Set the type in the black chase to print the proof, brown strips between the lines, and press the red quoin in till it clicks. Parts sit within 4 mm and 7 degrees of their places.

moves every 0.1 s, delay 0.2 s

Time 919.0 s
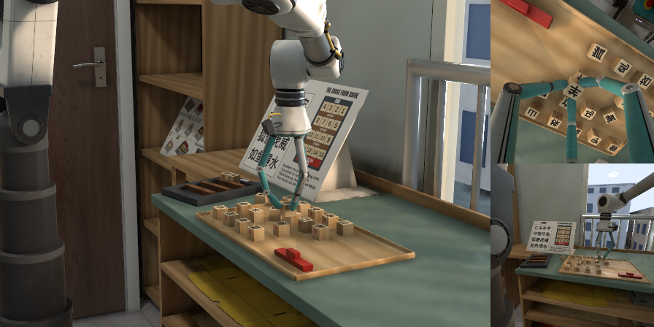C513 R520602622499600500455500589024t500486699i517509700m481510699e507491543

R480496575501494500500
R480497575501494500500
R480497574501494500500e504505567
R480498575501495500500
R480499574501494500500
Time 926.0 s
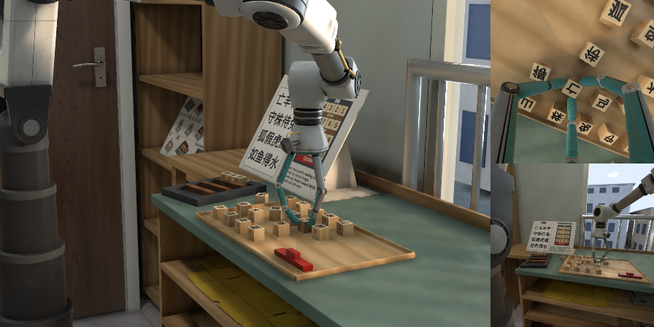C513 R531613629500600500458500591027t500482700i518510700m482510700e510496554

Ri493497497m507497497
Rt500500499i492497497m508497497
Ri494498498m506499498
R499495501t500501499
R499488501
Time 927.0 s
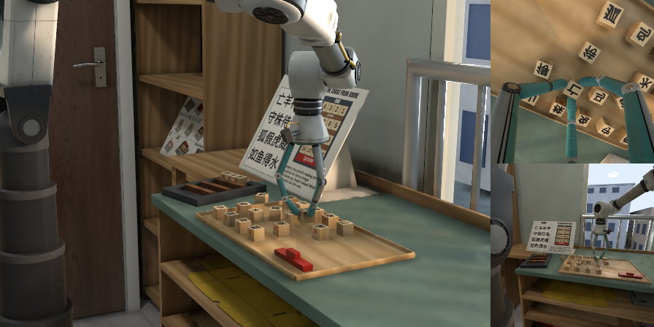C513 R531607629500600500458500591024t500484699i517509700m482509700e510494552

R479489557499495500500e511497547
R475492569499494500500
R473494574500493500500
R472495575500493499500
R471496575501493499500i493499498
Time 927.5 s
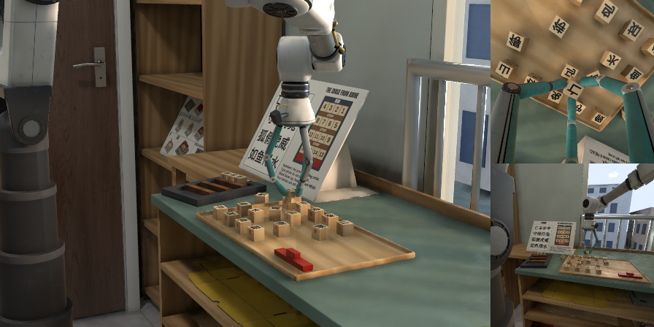C513 R524601648500600499452501588024t500484699i517509700m483509700e513492565

R471497575501493499500
R471498575500493500500
R472499575500493500500
R472500575500493499500e481509571
R472502573501493499500e477509568
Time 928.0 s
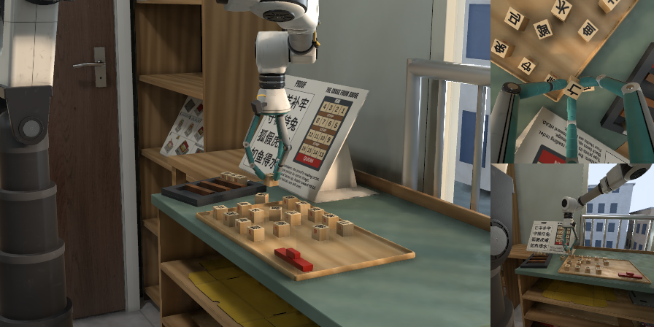C513 R513600679500600499443501582024t500484699i517509700m482509700e513495594

R473503570501493499500
R477504561501494499500
R482504549501495499500
R487504533
R492502517
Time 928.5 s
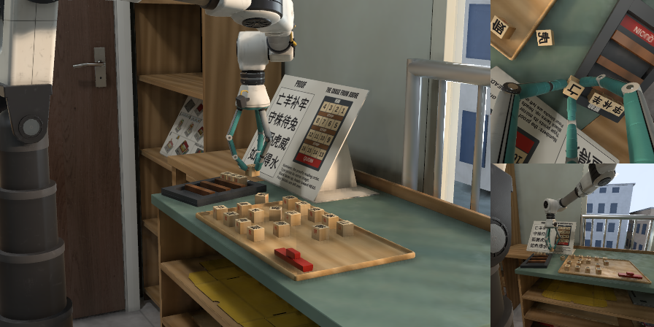C513 R503602708501600499436501577024t500484699i517509700m482509700e503499622

hold
hold
R499499500t500500501
hold
R499500500
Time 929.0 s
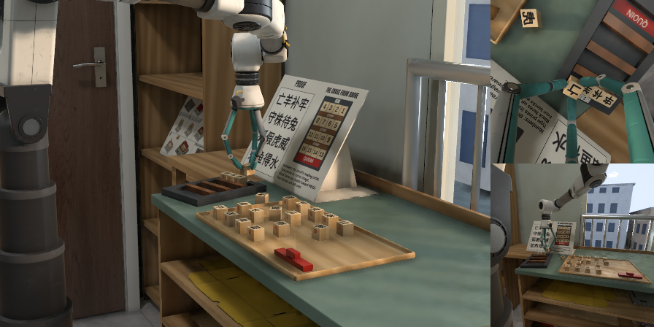C513 R501603715501600500434501575024t500484699i517509700m482509700e499501630

R499507499501499501500t500502499i494497499m506498499
R499513499
R498516500
R497514502i494498498
R496511502m506498498
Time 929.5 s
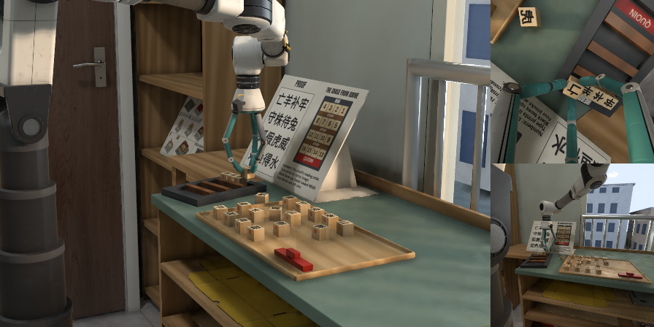C513 R501605714500600501434500575024t500484699i518509700m482509700e499502629

R497509501
R498508500i493499498
R499508500i495499499m505498499
R499506501t500501500i498500500m502499500
Rt500499500i501500500m500501500
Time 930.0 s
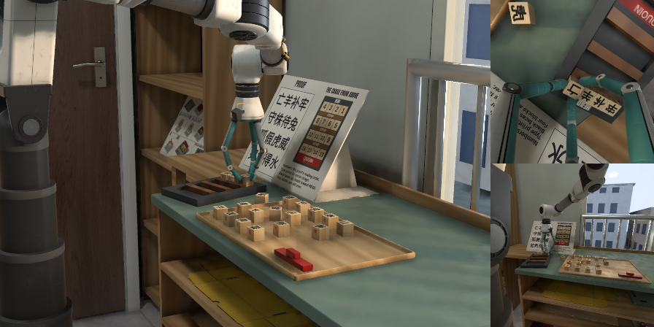C513 R500610715500600501434499575024t500484699i518509700m482509700e497506631

Rt500498500i501500500m499501500
Rt500497500i502501500m498501500
Rt500497500i502501500m498501500
Rt500494500i504503500m497502500
Ri501502499m499502499
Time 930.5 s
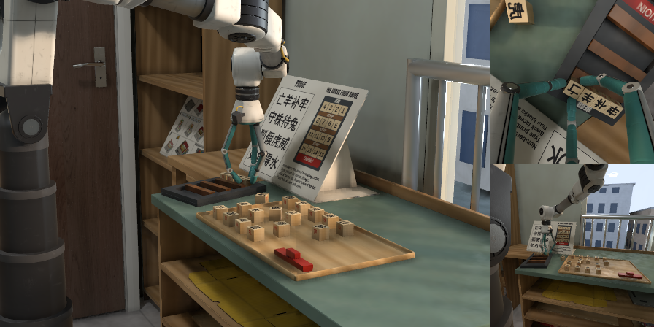C513 R500612715500600501434499575028t500482699i520510700m481510700e497507631

hold
hold
hold
R499488500
R500477498t500496500i503502500m497502500
R505475488
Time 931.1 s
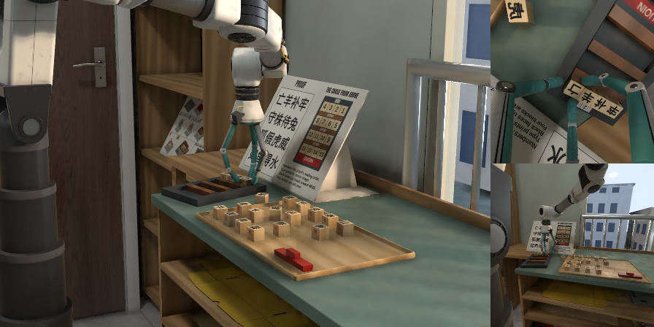C513 R500612715500600501434499575035t500477699i521512699m479512699e497507631

R513481474500502500500
R524488456500503500500
R532492443500505500500
R536495435499505500500
R537496432499505501500
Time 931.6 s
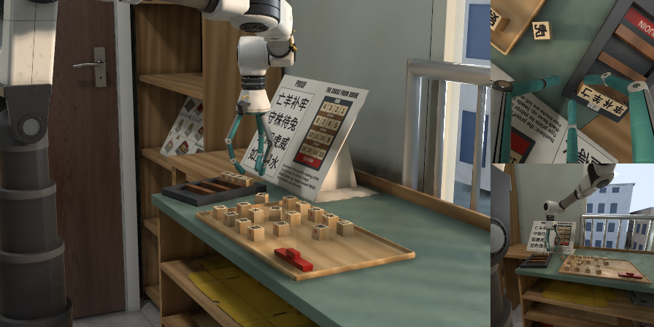C513 R505604706500600501435499576042t500473699i524514699m476514699e503502623

R536498432499505501500
R536499432499505501500
R536501432499505500500e510495440
R537502432499505500500e507494443
R536503435499505500500
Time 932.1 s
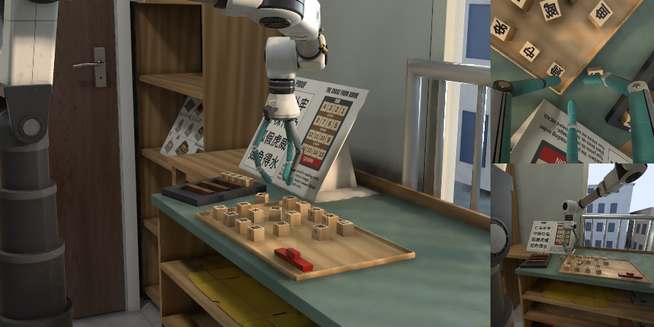C513 R521603678500600501441499581042t500473699i524514699m476514699e512498597

R533504440499505500500
R526505451500504500500
R519506462500503500500
R511504477
R505502489499501500500
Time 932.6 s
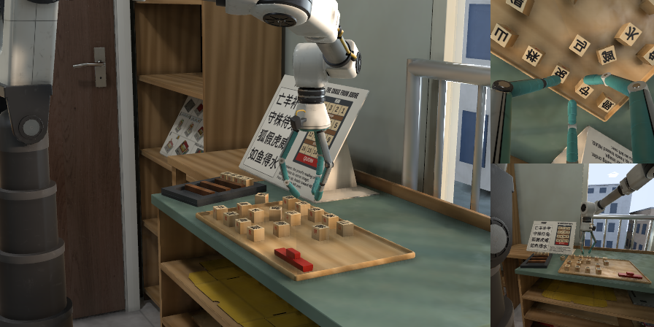C513 R536606653500600500447500585042t500473699i524514699m476514699e514497575

hold
hold
hold
R498507501
R499515501500501500500t500502500i498499500m502499500
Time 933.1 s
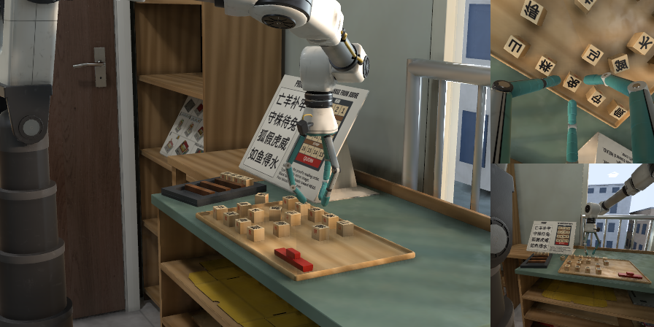C513 R538607648500600500448500585042t500473699i524514699m476514699e513497571

R498518501t500504500i496498500m504498500
R499514500t500504500
R499507500t500504500i496498500m504498500
Rt500504500i496498500m504498500
Rt500504500i496498500m504498500
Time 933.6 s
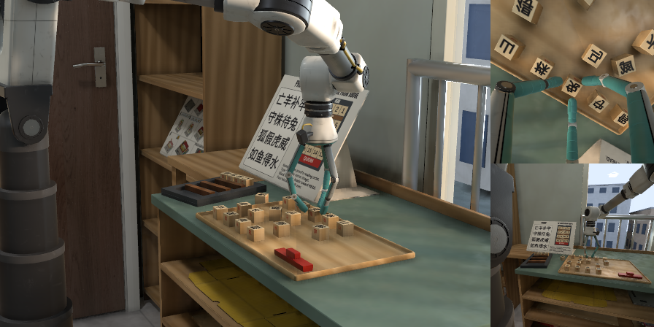C513 R538612648499600500448500586034t500477699i520512699m480512699e513500572

Rt500504500i496498500m504498500
Rt500504500i501500500m499500500
Rt500504500
Rt500503499i494497498m506497498
hold
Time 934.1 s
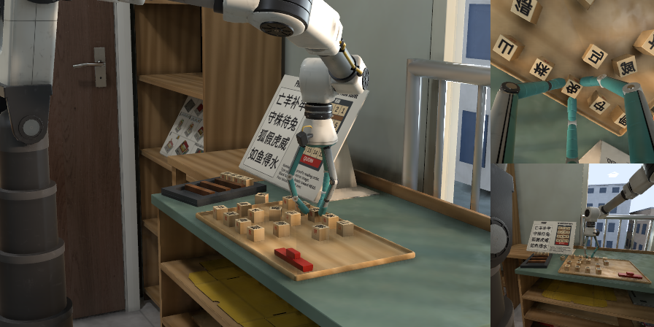C513 R538613648499600500448500586028t500482699i519510700m481511700e513500572

R498495500
R498489500t500501500m505498499
R499480500
R499472500
R494471507t500502499
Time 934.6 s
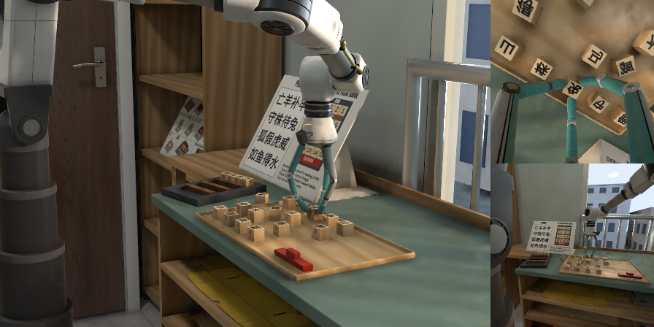C513 R538611648500600500448500586025t500484699i518509699m482509699e513500572

R485476518500499500500
R472484533500498500500e502494522
R460489549500497500500t500501500e502495536
R452492558500496500500
R447494563500496500500
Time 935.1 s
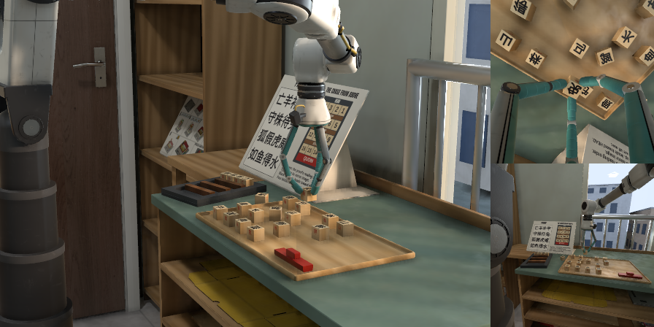C513 R533602655500600500447500585024t500484699i518509699m482509699e514495573

R447495564500496500500
R446495565500495500500
R446497564500495500500
R446498564501495500500
R446500564501496500500
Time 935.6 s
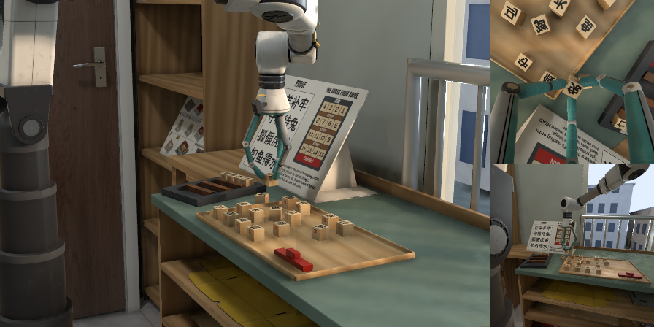C513 R512600681500600500442500582025t500484699i518509699m482509699e513496595

R447501564501496500500i495498499
R448502563501496499500
R450503560501496499500e468507560
R456504552
R464505541501497500500m505498499
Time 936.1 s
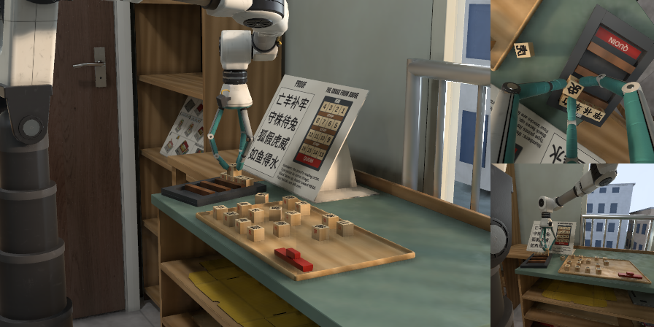C513 R490601707500600500437500578025t500484699i518509699m482509699e504499621

R475504527
R486502515
hold
hold
hold
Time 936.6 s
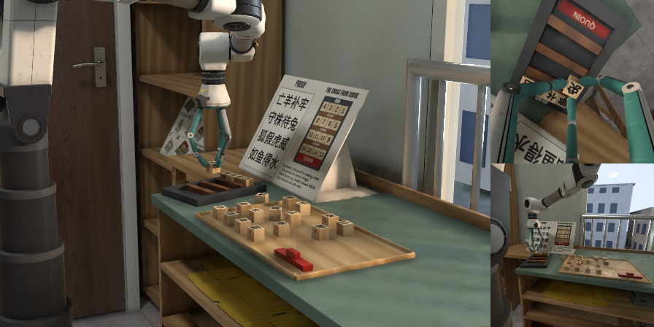C513 R478603721499600501435499576025t500484699i518509699m482509700e494502637

hold
hold
R500499500
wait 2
R499500500
hold
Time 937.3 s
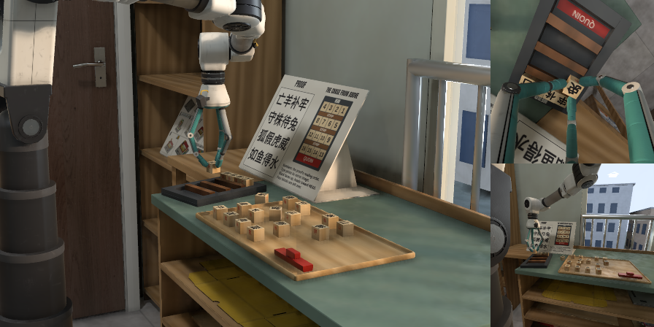C513 R479603722499600501435499576025t500484699i518509699m482509700e494502637

hold
hold
R498509500
R498519499500499500500
R498523499
R498520500
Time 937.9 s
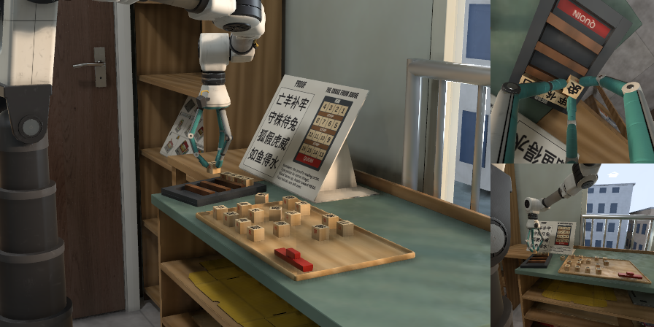C513 R479603722499600501435499576025t500484699i518509699m482509700e493502637

R498513502
R497508502500500500500i496499499m504498499
R497504502t500501500i499500500m501499500
Rt500499500i501500500m499500500
Rt500498500i501501500m499501500
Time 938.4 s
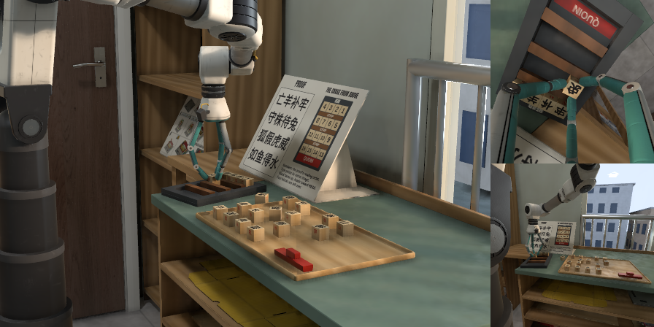C513 R478611722499600501434499575025t500484699i518509699m482509700e491507638

Rt500497500i502501500m498502500
Rt500497500i502502500m498502500
Rt500497500i503502500m498502500
Rt500496500i501501500
hold
Ri499500500
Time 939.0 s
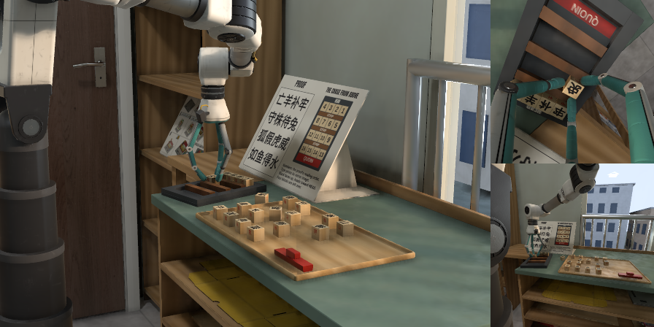C513 R478612722499600501434499575032t500480699i521511700m479511700e491507639

hold
R499493500i499501500
R499482500
R502476493500501500500t500496501i503502500m497502500
R506479480500502500500
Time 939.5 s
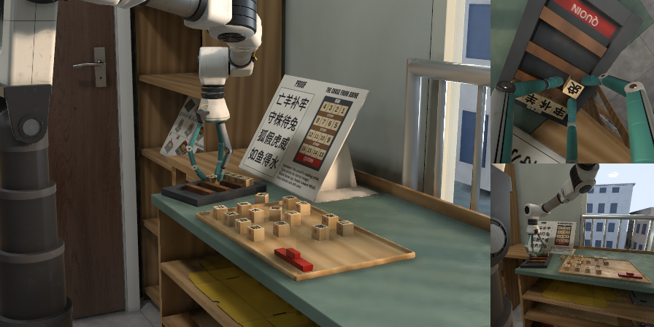C513 R478611722499600501434499575035t500477699i521512700m479511700e491507638

R514486461500504500500t500497500
R522491444499505500500
R527493431499506500500
R528494425499506500500
R528496424499507500500
